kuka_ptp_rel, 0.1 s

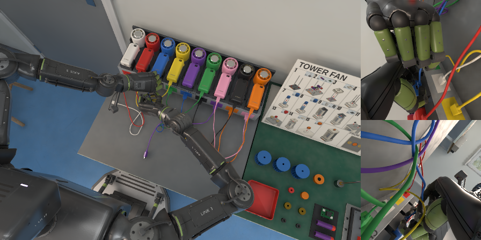R joints 57 47 -73 110 -87 21 55, 509 -18 95, 83 52 -18, -55 78 -29, 0, tips 18 36 106, 20 49 107, 6 45 63, -10 43 56, -22 41 51. L joints 104 23 -122 101 20 -25 34, 572 -19 89, 74 0 -68, -6 100 -6, 7, tips 17 -32 106, 18 -63 108, 7 -44 74, -10 -40 66, -21 -39 59. Torso joints 344. Base. Camera 174 -274 951, 30 10 -95, 34 -94 1

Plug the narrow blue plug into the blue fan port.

L: GRIP(0.7)
L: SET_thumb({thumb_x 0.0, thumb_y -2.0, thumb_z 0.0})
L: SET_index({index_x 0.0, index_y 2.5, index_z 0.0})
